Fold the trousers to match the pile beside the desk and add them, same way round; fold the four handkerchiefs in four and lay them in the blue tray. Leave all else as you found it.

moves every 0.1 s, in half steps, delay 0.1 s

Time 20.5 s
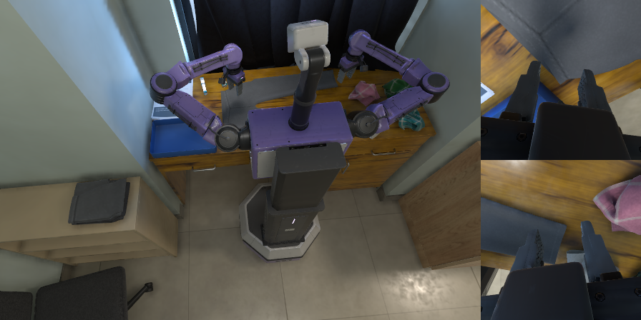C562 R621755494500600500587500549045e672702427 L489755482500600500569500428045e427687428

R496498501
hold
hold
L500500500
hold
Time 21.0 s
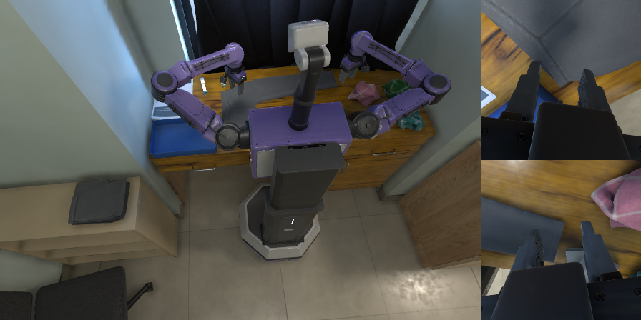C562 R621755494500600500588500548045e672701427 L489755483500600500569500428045e427687427

hold
R483510520500484500500 L500512519500510500500
R465522541500470500500 L502522539500518500500
R453532558500458500500 L503532556500526500500
R449536563500454500500 L503534562500528500500
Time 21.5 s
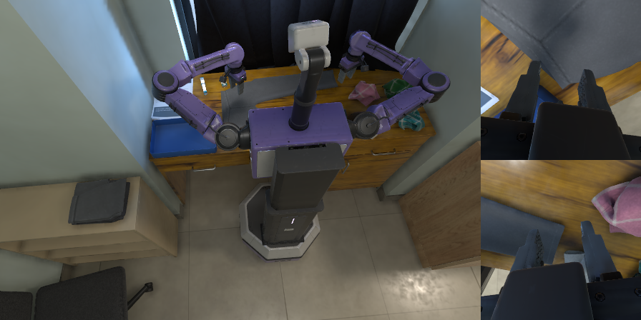C562 R619756496500600500584500554045e670700431 L489757485500600500566500425045e428687429

R449534563500452500500 L501534559500530500500
R448534561502452501500 L502532558502530501500
R448532561502452501500 L502532558503528499500e520528536
R448534561502454501500 L504534558503528499500e522532537
R449534563500454500500 L501534559501528498500
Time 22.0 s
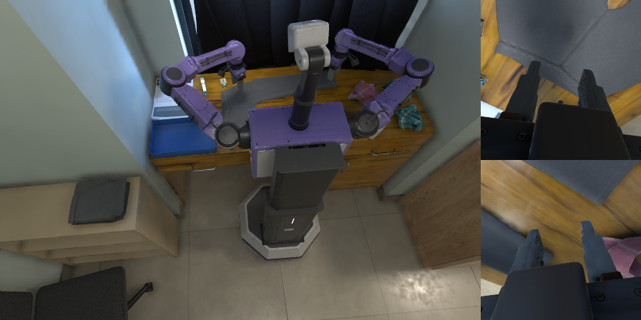C562 R607765511501600500558500582045e658698448 L489764499500600500547500412045e434693440

R449534563502454501500e444524560 L502534558500528500500
R449534563502452501500e444528555 L502532558500528500500
R450534561501452503500 L504532558502528501500
R448534561499452502500 L504534558502528501500
R450536561500454500500 L502536558502528501500
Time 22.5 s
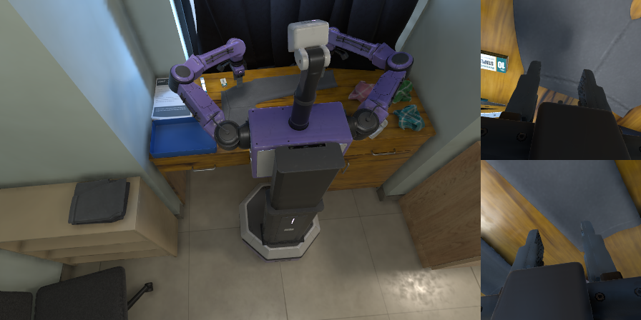C562 R597771523500600500530500595045e648702458 L490771510500600499529499404045e439697446

R458550556502460501500 L502550551503524499500
R470566551502466501500 L504564546503520499500e529548528
R480578548502468501500 L504578539501516498500e529554527
R483578545502472501500 L505578535500514500500e530552523
R487556532502480501500 L503556524
